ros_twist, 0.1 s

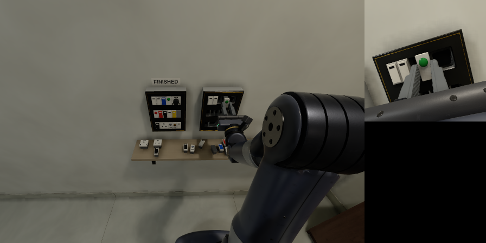R 557 -55 1109, 96 0 27, 0 -100 0, 21. Base. Camera 26 152 1459, 77 -1 -64, -2 -100 0

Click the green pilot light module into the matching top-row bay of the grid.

twist: {linear: {x: 0.050, y: 0.000, z: -0.002}, angular: {x: 0.00, y: 0.00, z: 0.00}}
gripper: {position: 0.012}
cmd_vel: {linear: {x: 0.000, y: 0.000}, angular: {z: 0.00}}
